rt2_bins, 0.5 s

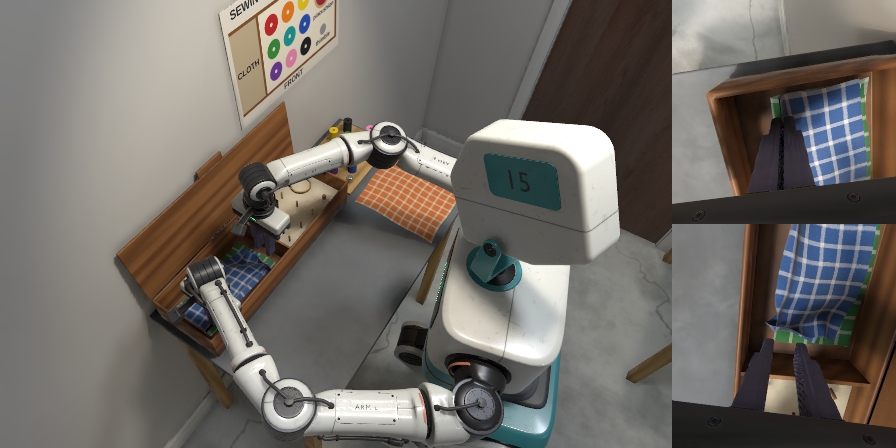R 573 -25 102, 6 -2 -100, 97 -24 6, 24. L 621 167 37, 15 -4 -99, 96 -23 16, 2. Base. Camera 202 528 1107, 19 -55 -81, -94 -34 1

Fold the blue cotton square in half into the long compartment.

0 133 159 111 130 132 128 207 128 128 128 128 128 128 248 128 128 128
